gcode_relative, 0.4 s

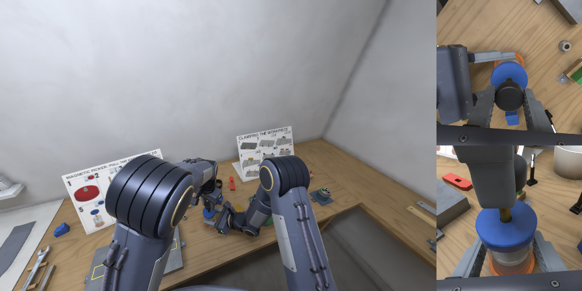R 427 72 60, 34 80 -50, 92 -39 1, 56. L 429 75 154, 0 0 -100, 48 88 0, 34. Base. Camera 60 6 749, 81 6 -58, 7 -100 0

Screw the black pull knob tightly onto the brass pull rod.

T1 G91 G1 X0.0 Y0.0 Z0.0 A0.0 B0.0 C0.0 S48.4
T2 G91 G1 X-0.2 Y0.2 Z-3.9 A0.0 B0.0 C-24.9 S0.4
